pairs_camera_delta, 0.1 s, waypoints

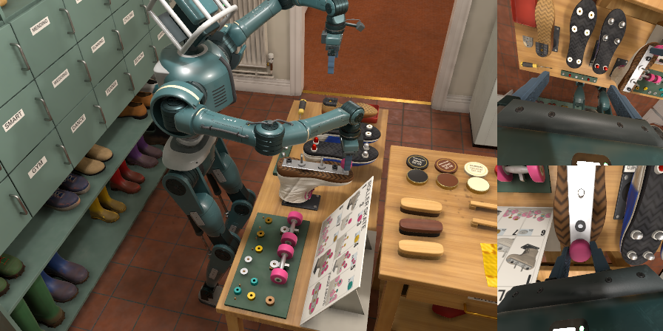R 337 -10 1549, 6 75 66, 4 -66 75, 36. L 307 -376 1636, 7 75 66, -27 65 -71, 110. Base. Camera 1257, -7 -75 -66

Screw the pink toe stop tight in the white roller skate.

R: position x=+0 y=-1 z=-1 rotation rx=+2.3 ry=+26.0 rz=+23.0 grip=-3 | L: position x=+0 y=+0 z=+0 | base forward=+0 left=+0 turn_left=+0.0
